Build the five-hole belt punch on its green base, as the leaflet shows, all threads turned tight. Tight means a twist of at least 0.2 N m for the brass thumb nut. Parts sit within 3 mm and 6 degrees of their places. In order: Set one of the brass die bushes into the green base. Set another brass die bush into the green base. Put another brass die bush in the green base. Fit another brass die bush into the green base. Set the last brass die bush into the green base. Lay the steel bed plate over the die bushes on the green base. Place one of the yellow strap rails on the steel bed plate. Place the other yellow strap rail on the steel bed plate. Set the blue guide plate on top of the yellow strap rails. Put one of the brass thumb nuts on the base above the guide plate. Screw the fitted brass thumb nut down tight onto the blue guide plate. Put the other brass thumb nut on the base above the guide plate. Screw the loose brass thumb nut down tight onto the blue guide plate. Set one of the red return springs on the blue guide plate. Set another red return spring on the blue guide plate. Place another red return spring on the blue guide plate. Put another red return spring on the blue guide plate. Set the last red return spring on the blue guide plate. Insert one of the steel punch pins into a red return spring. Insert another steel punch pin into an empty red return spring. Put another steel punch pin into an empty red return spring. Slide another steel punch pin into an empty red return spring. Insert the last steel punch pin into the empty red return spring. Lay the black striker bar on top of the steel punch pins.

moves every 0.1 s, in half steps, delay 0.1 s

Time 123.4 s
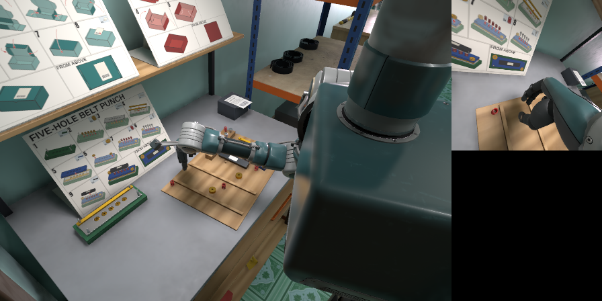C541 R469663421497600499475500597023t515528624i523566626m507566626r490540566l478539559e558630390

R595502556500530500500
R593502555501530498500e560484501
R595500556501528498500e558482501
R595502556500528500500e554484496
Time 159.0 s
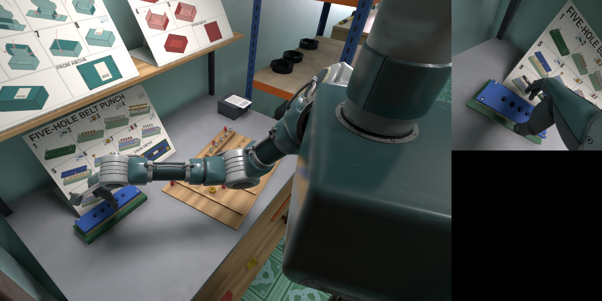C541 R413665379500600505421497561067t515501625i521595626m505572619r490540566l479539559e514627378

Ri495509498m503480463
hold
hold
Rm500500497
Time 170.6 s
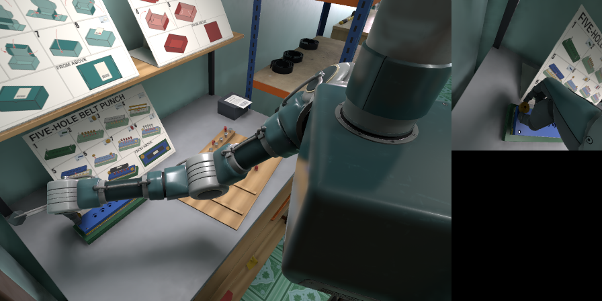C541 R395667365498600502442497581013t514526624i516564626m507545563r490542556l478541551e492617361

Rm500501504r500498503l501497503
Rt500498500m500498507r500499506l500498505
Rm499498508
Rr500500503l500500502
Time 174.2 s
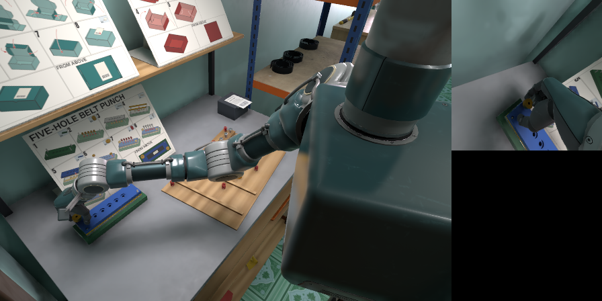C541 R398668363500600500402500519023t515522624i516577626m507543574r490540566l479539560e503620378

R546502508500486500500i498491498
R541502483501484498500i500487498
R527500465501482498500i502487498
R505500457498482499500i501491499
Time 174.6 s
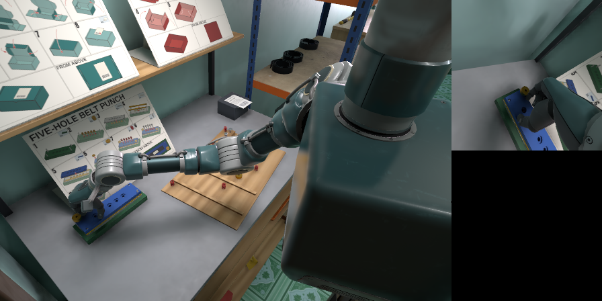C541 R406668366500600501400500509020t515522624i514572625m507543574r490540566l479539560e510621384

R486502464498484499500i501498500
R474500482500484500500i500502501
R468498497500484500500i500504501
R470496515500484500500
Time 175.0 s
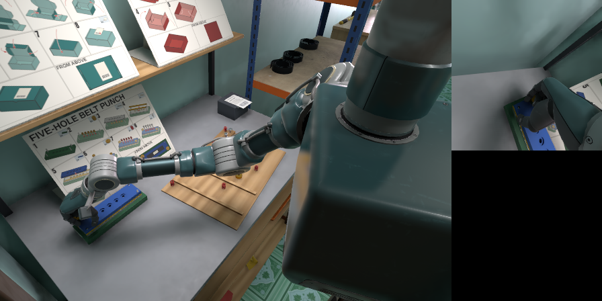C541 R402668360500600500400501496019t515522624i515569625m507543574r490540566l479539560e507620383

R479498527500484500500
R496500537500484500500
R511500544502484501500
R527500538502484501500
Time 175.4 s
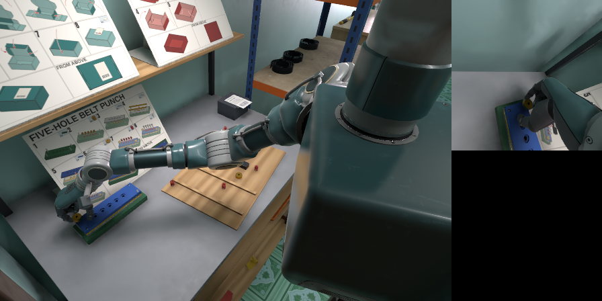C541 R398668365501600500401501484023t515522624i516576626m507543574r490540566l479539560e502616385

R540500523500484500500i499492499
R543502498501484498500i500488499
R537502475501484498500i502486499
R519500459500482500500i502489499
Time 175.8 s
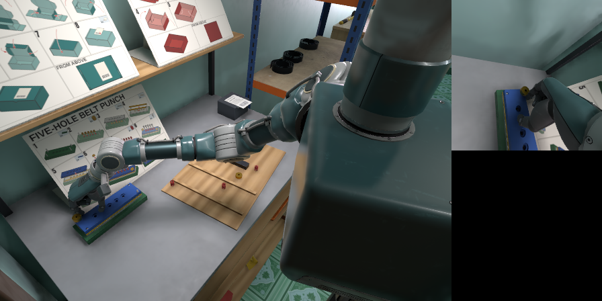C541 R405668370500600501404500473021t515522624i514573625m507543574r490540566l479539560e508616391

R500502461498482499500i501496500
R482500473498484499500i500502500
R471498485500484500500i500505500
R466496503502484501500i500504500
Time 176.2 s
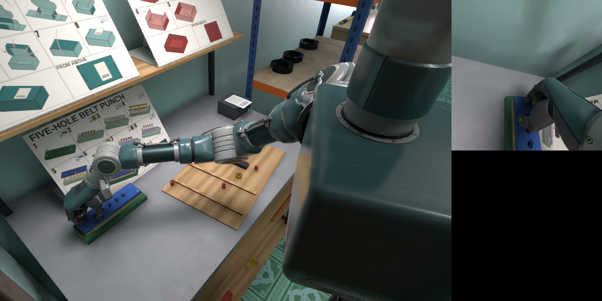C541 R404668363500600500408500461019t515522624i515568625m507543574r490540566l479539560e506616389

R469498517500484500500
R481498531500484500500
R495498543502484501500i499501501
R513500544502486501500i499498500
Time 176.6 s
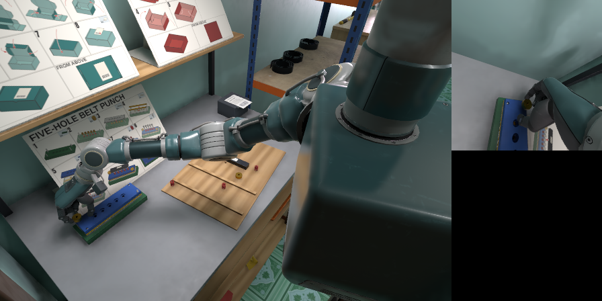C541 R398668366500600500414500450022t515522624i516575625m507543574r490540566l479539560e498611387

R530502533501486498500i499493500
R541502514501484498500i500489499
R545502492501482498500i502486499
R533502470500482497500i502488498
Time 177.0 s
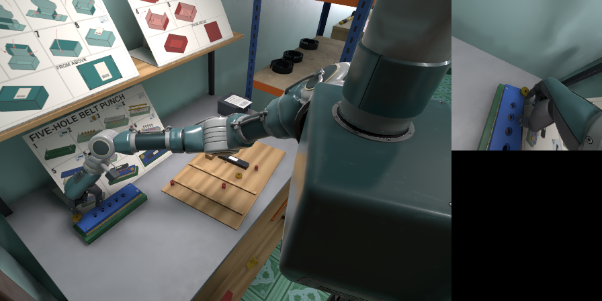C541 R402668373500600501419500441022t515522624i514574626m507543574r490540566l479539560e501610391

R512498462501482498500i501496499
R490500466500484500500i500502500
R476500476500484500500i500504501
R467498492500484500500
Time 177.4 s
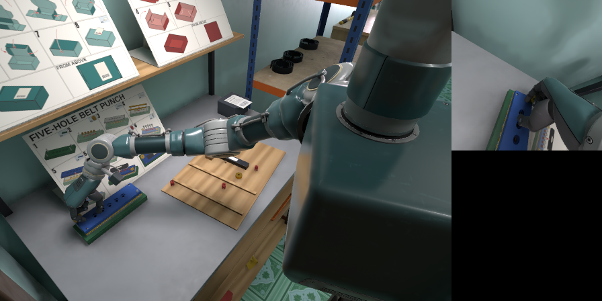C541 R404668366500600500427501431019t515522624i515569625m507543574r490540566l479539560e501611390

R466498503500484500500
R478498507i499502500
R491498506
hold
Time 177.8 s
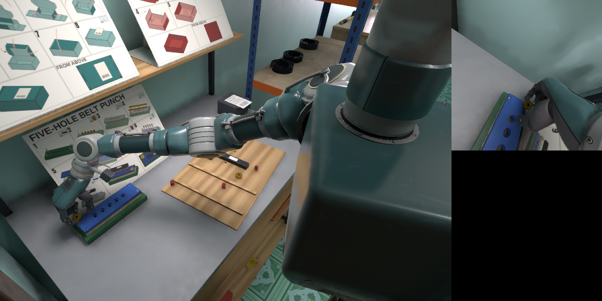C541 R398668366501600500434500425021t515522624i516572626m507543574r490540566l479539560e491606384

Ri499499500
Ri499498500
R502500501
R492500494i499497499
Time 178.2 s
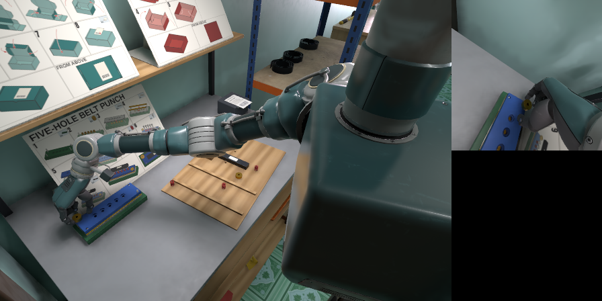C541 R398668366500600500434500425021t515522624i515574626m507543574r490540566l479539560e491606384

R482500490i500496499
R487500491
Ri500499500
Ri500501500
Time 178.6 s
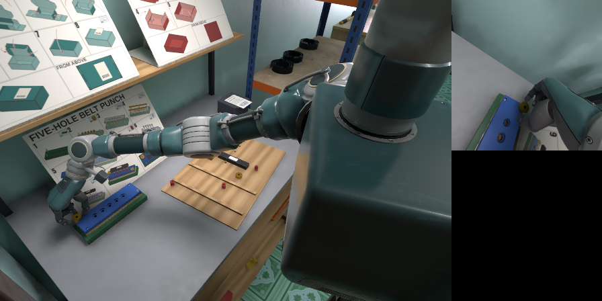C541 R395668365500600500433500425020t515522624i515570625m507543574r490540566l479539560e488604381

hold
hold
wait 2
R503498495
hold
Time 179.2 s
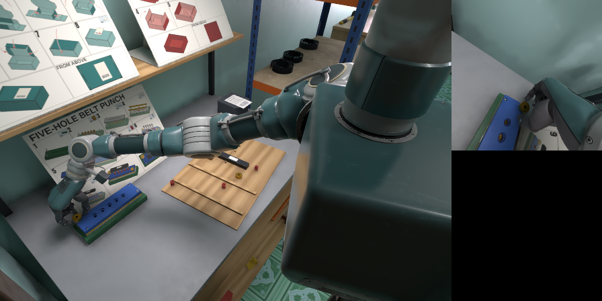C541 R395668365500600500433500425020t515522624i515571625m507543574r490540566l479539560e488604381

hold
hold
R505496511i500501500
R508494520t501508499i501494499m500500499r500500499l500500499
R507496525t500502500i500499500m499500500r499500500
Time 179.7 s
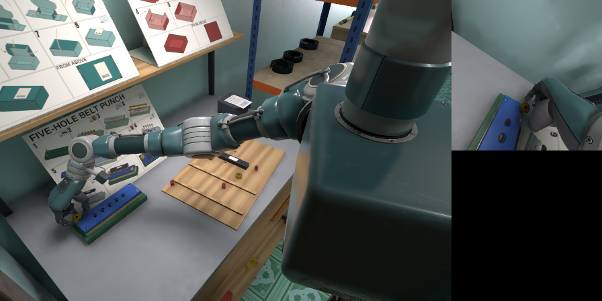C541 R395668365500600500433501425020t515522624i515572625m507543574r490540566l479539560e489604382

R506498523t500505499i500496499
R497498525t501512497i502484497m500500498r500500497l501500498
R488498514t502522493i504473493m500500497l501500497
R475498473t502520493i504473492m500500497
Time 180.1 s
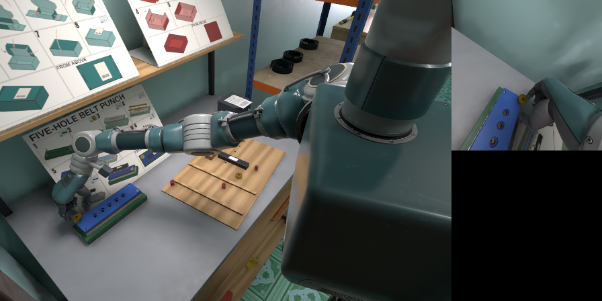C541 R395668371500600500433500425013t516530623i515572625m506543573r490540565l478539559e488602383

R470498438t499487503i499509502m500500502r500500502l500500502
R487496445t498482505i497517505m500500502r500500502l500500502
R512500472t500484504m500500502r500500502
R530504489t505492502m500500501r500500501l500500501
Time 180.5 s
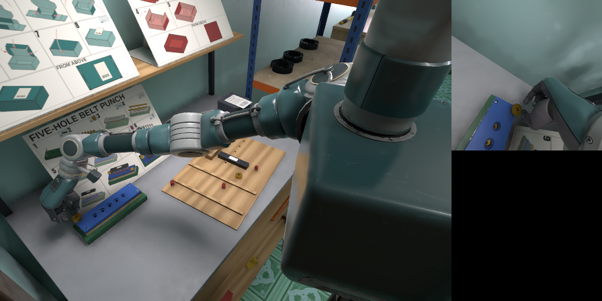C541 R389667364500600500433500426010t511529623i516565624m506543573r490540565l479539558e482598376

R531504483t509493502m500500501
R522504472t512496502e513514509
R510500465t511501501
R507498469t507505500
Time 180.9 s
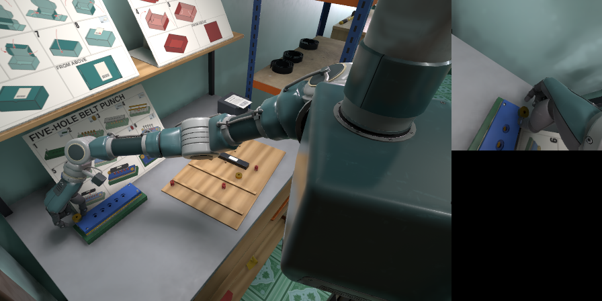C541 R394668362500600501433501425024t514517625i515569625m506543574r490540566l478539559e488604380

R517500483t502506499
R530500526t498505499
R538498561t496503499
R520498548t496501500
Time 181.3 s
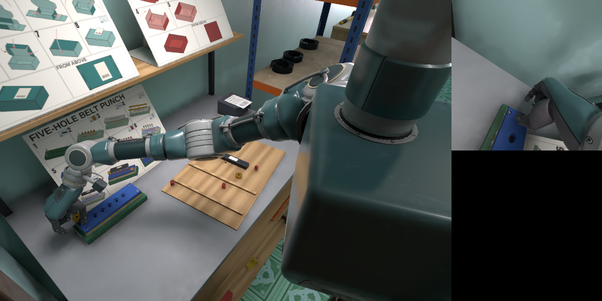C541 R396668358500600500434501425019t520522625i515569625m506543574r490540566l478539559e491606383

R492498514t497500500
R475500504
R476498513i499496500
R490498522
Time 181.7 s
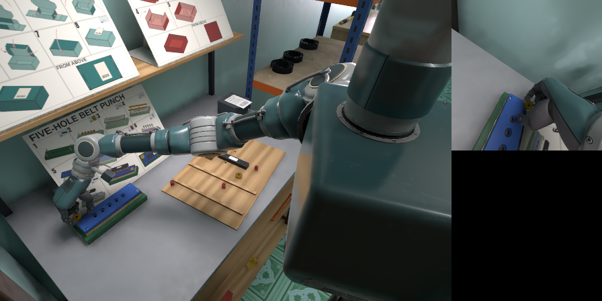C541 R398668366500600500434500425019t515524625i516572626m506543574r490540566l478539559e491605384

R499498526i500495499
R497498525i501493499
R489498512i501491498
R475498470
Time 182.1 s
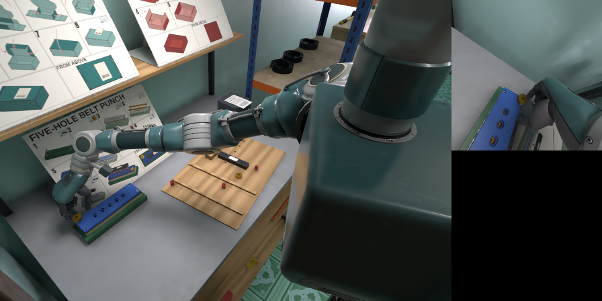C541 R395668370500600500433500425020t515524624i514574626m506543574r490540566l478539559e488602383

R467498435i500499500
R484496445i500502501
R512498479i500503501
R527498489t503506499
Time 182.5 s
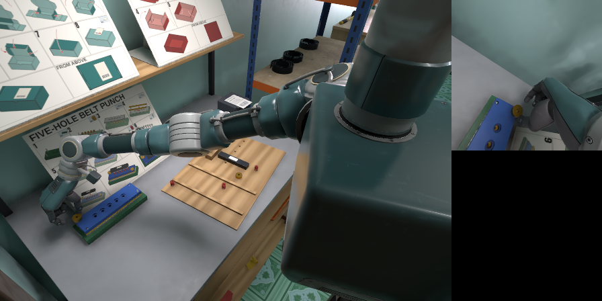C541 R390668364500600501433501425021t512519625i515568625m506543574r490540566l478539559e482598376

R527498482t506506500
R518498471t507506500
R510498465t508508500
R508498467t507510499
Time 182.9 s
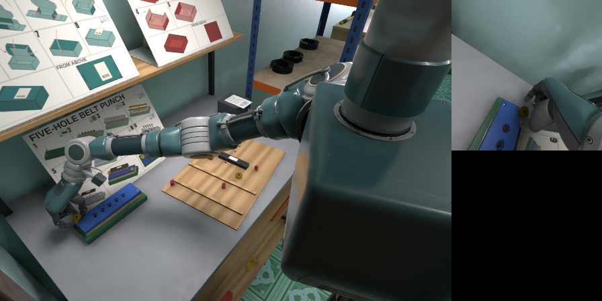C541 R394668362500600501433501425023t512518625i515569626m506543574r490540566l478539559e488604380

R515498481t503512498
R530500523t500506499
R539500559t497499500
R519498550t497496501
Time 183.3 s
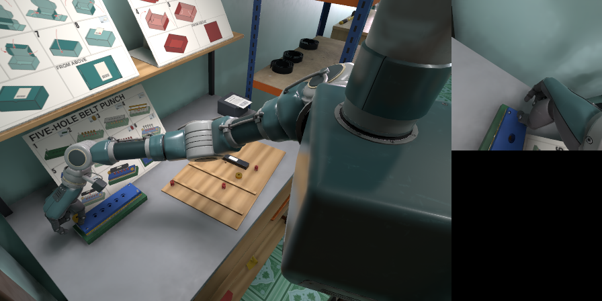C541 R397668359500600501434501425013t519529624i515569626m506543574r490540566l478539559e491607382

R491498516
R477498506t498498500
R479498512i499496499
R490498522
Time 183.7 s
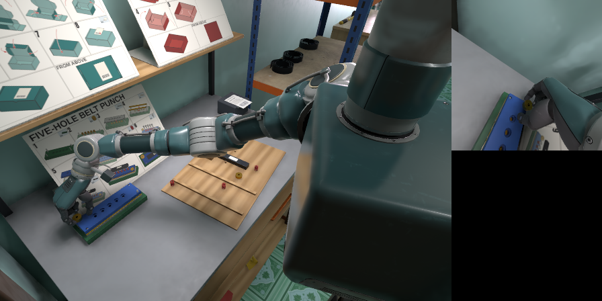C541 R397668366500600500434500425018t516525625i516572626m506543574r490540566l478539559e491605384

R499498526i499495499
R497498525
R488498514i500492499
R475498470i500492498
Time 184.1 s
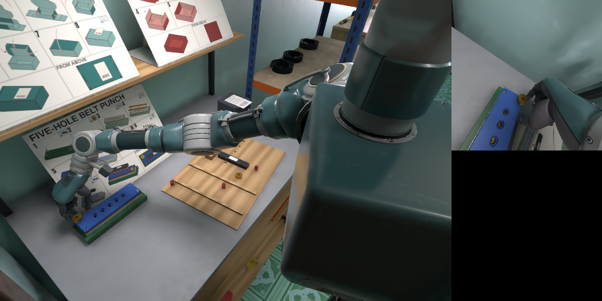C541 R395668371500600500433500425019t515525624i514573626m506543574r490540566l478539559e488602383

R468498434i500498500
R486498446i500502500
R511496481
R527498489t504505499
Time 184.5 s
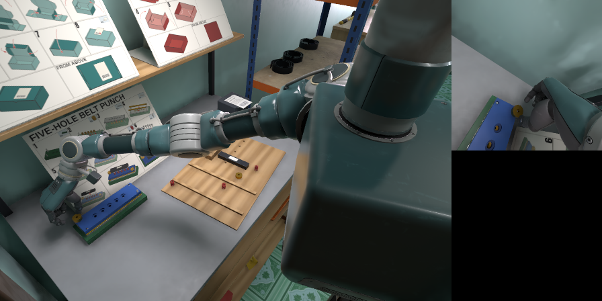C541 R390668364500600501433501425021t512520625i515568625m506543574r490540566l478539559e482598376

R527498482t506505500e526522523
R518498471t508505500
R508498467t508507500
R508498467t507510499
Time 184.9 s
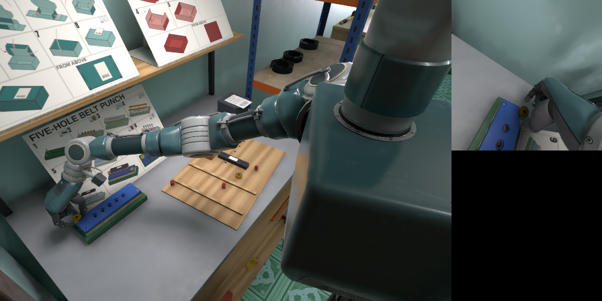C541 R394668362500600501433501425023t512518625i515569625m506543574r490540566l478539559e488603381

R515498479t503512498
R530498523
R538498561t497499500
R520500551t496496501
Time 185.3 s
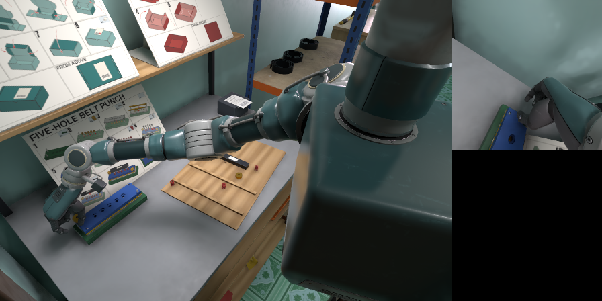C541 R397668359500600501434501425012t519529624i515569625m506543574r490540566l478539559e491606383

R495498514
R487498498i500497500
R491498499i499497500
Rt500499500
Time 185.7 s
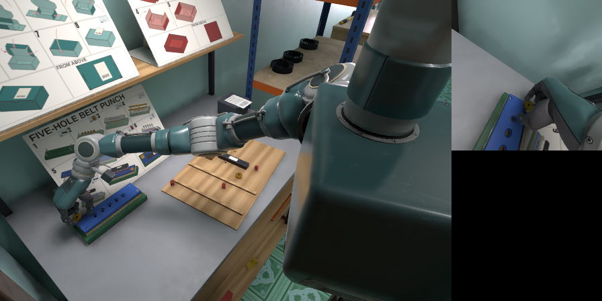C541 R398668365500600500434500425017t515525624i515571625m506543574r490540566l478539559e492606385

hold
Ri500497500
R500500500i500496500
R493500507
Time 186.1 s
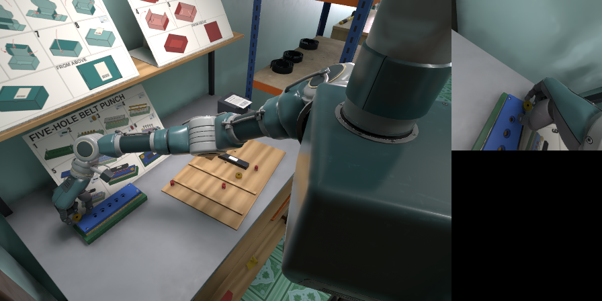C541 R398668365500600500434500425018t515524624i515571626m506543574r490540566l478539559e492606385

R486500512i500495499
R488502499
R494502484i500494499
R501500481i500495499
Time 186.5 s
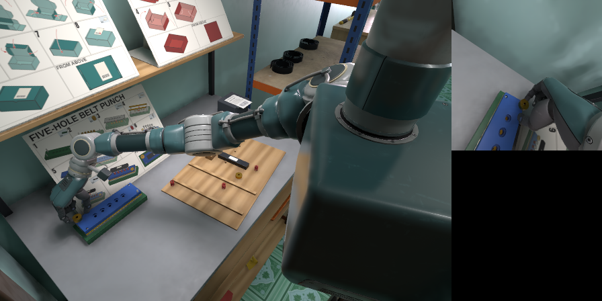C541 R395668366500600500434500425017t515524624i515570626m506543574r490540566l478539559e489604383

Ri500498499
Ri500502500
Rt500503500i500499501
Rt500505500i500498501
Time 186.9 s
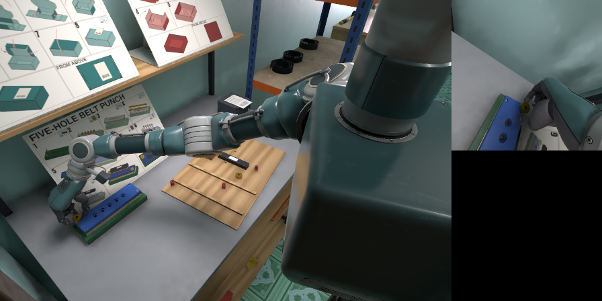C541 R395668365500600500433500425016t515524624i515566625m506543574r490540566l478539559e489604382

Rt500505500i500496500
Rt500505500i500494500
Rt499500500i500494500
Rt501507498i501493498
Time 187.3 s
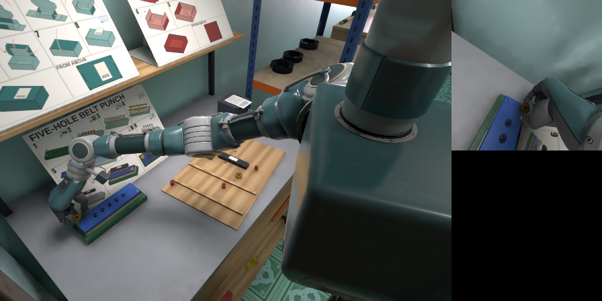C541 R395668365500600500433500425011t515528625i515564626m506543574r490540566l478539559e489604382

Rt502520494i503482493m500500497r500500497l500500498
R501500498t503532488i505472487l501500497
Rt504533486i506471486m500500497r500500497
R502498497t503534486i505470486m500500497r500500497l501501498
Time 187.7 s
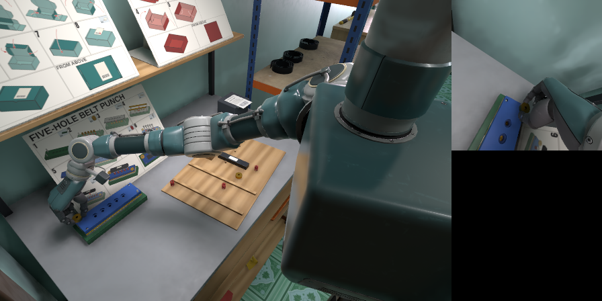C541 R395668365500600500433500425009t515529624i516562625m506544571r490540563l479539557e489604382

Rm500500497r500500497l501500498
Rm500500497r500500497l500500498
Rt504533486m500500497r500500497l500500498
hold
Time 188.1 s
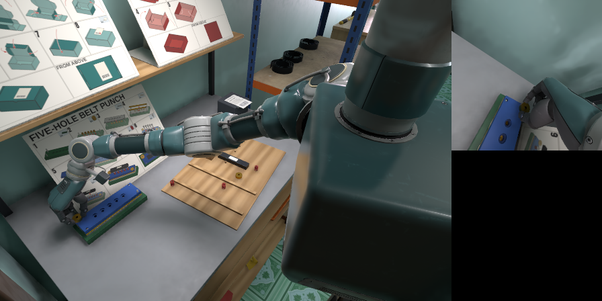C541 R395668365500600500433500425008t515529624i516562625m506544568r490540560l479540554e489604382

Rm500500497r500501498l500501498
R502498497500502500500
R502498497500514500500
R502498497500530500500m500501498r499501499l500501499
R502498497500538500500
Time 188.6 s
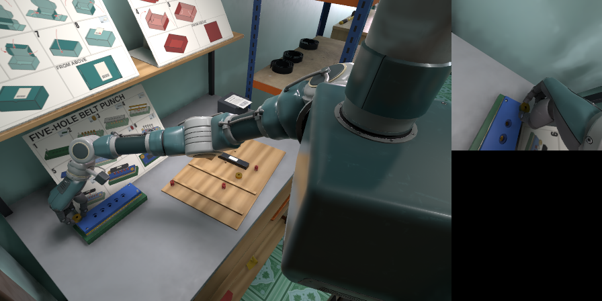C541 R395668365501600500430501428008t515529624i516562625m506544565r490541558l479541552e490605383

R501498498500538500500
R501498498500538500500t506533486r500501499l500500499
R501498498502540501500
R501498498502540501500
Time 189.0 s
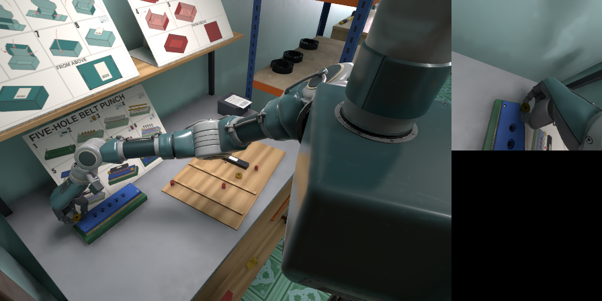C541 R395668364501600500414501450009t513530624i517562625m506545563r490542557l478542551e495609385

R501498498500538500500e510508502
R501498498500538500500
R501498498500540500500
R501498498500540500500
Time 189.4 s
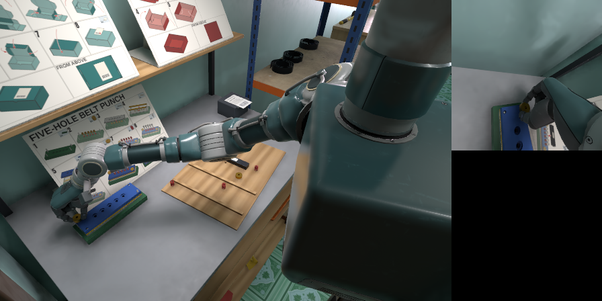C541 R395668364501600500403501476009t514530624i517562625m506545563r490542556l478542551e498612386

R503498500500540500500t507533486r500501499
R504498498500538500500
R504498498500538500500
R504498498500538500500
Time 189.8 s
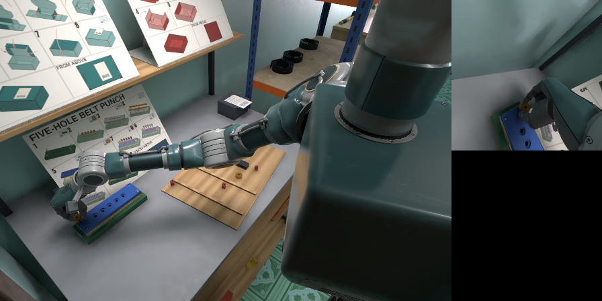C541 R395668364500600500400500504008t515530624i517563626m506545563r490543556l478542551e500615383

R504498498500540500500
R504498498501540498500
R504498498501538498500
R504498498501538498500
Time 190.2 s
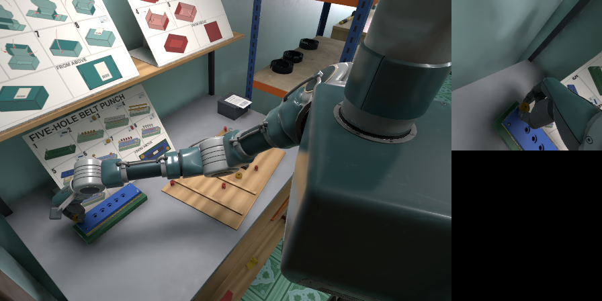C541 R395668364500600500405500532008t515531624i517563626m506545563r490543556l478542551e499617378

R504498498500540500500
R504498498500540500500
R504498498501538498500
R504498498501538498500
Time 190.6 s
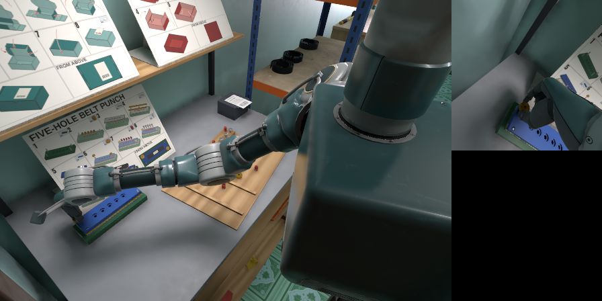C541 R395668365499600500418499558008t516530624i517563626m506545563r490543556l478542551e497618371

R504498498501540498500
R505498496500540500500
R505498496500540500500
R505498496500538497500e467472477
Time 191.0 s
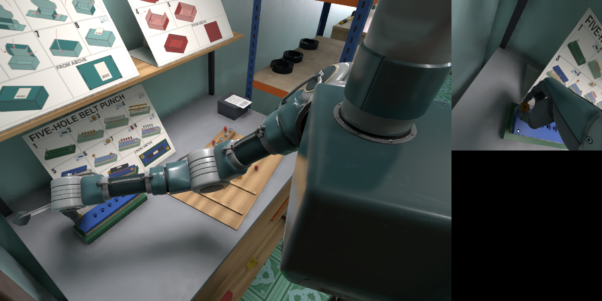C541 R395668365499600501435499576008t516530624i517563626m506545563r490543556l478542551e493616364

R505498496500538497500e461462485
R505498496500538497500e460458487
R505498496498540499500e458454483
R505498496498540499500e457450477
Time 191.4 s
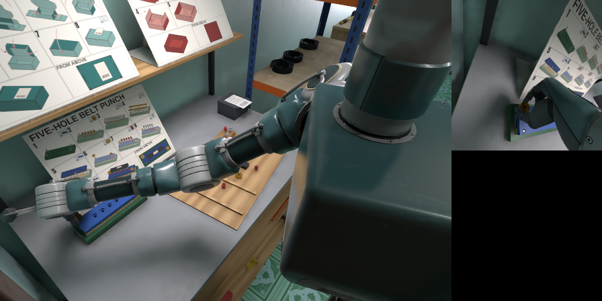C541 R395668365499600501462499592008t516531624i517563626m506545563r490543556l478542551e486610361

R507498497501536498500
R507496497501524498500e472464478
hold
Rt506531487i505468485
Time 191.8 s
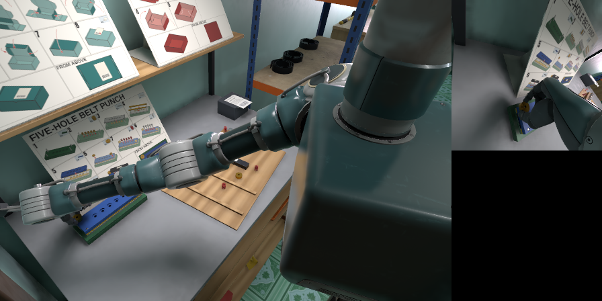C541 R395668365499600502485498599008t516531624i517563626m506545563r490543556l478542551e480603357

hold
R504498498500500500500
hold
hold
